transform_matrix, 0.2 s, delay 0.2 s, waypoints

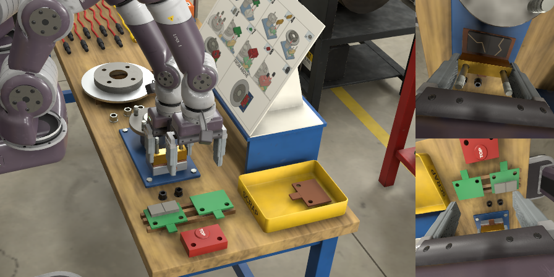R 373 -280 160, 0 0 -100, -100 4 0, 94. L 382 -111 65, 0 0 -100, 100 -4 0, 84. Base. Camera -112 -1325 1070, 35 72 -59, 91 -40 6
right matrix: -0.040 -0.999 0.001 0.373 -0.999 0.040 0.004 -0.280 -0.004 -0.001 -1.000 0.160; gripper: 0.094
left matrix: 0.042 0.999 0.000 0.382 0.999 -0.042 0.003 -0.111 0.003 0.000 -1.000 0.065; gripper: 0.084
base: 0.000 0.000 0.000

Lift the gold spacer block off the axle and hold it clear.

right matrix: -0.040 -0.999 0.001 0.374 -0.999 0.040 0.004 -0.280 -0.004 -0.001 -1.000 0.160
left matrix: 0.034 0.999 0.003 0.382 0.999 -0.034 0.000 -0.111 0.000 0.003 -1.000 0.080; gripper: 0.074
base: 0.001 0.000 0.000
